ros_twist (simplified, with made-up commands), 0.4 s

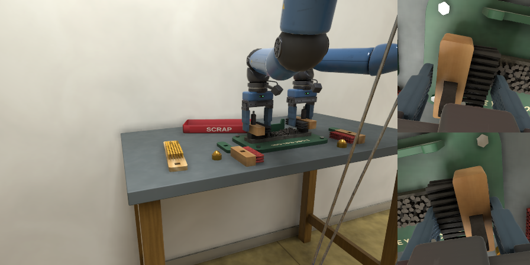R 472 -94 885, 0 0 -100, -1 -100 0, 62. L 473 92 886, 0 0 -100, -1 -100 0, 74. Base. Camera -257 553 1083, 92 -31 -25, -33 -94 -3

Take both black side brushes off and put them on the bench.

right_twist: {linear: {x: 0.002, y: -0.001, z: 0.002}, angular: {x: 0.00, y: 0.00, z: 0.00}}
right_gripper: {position: 0.047}
left_twist: {linear: {x: 0.000, y: 0.000, z: 0.000}, angular: {x: 0.00, y: 0.00, z: 0.00}}
left_gripper: {position: 0.047}
cmd_vel: {linear: {x: 0.000, y: 0.000}, angular: {z: 0.000}}
